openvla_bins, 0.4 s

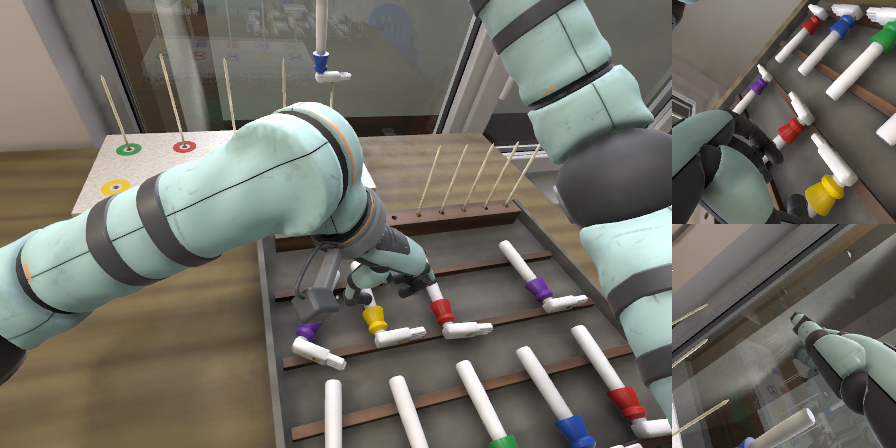R -24 -281 423, -32 39 86, -69 -72 7, 25, tips 46 87 63, 22 121 81, 3 129 86. L 53 84 357, -10 70 71, -97 11 -23, 19, tips 14 -17 91, 14 -61 91, 6 -36 62. Base. Head -14 23. Camera 375, 9 -70 -71

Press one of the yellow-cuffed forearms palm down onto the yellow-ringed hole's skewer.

128 128 128 128 128 128 79 128 128 128 128 128 128 128 128 128 128 129 128 127 128 128 59 128 128 128 128 128 128 128 128 128 128 128 128 128 128
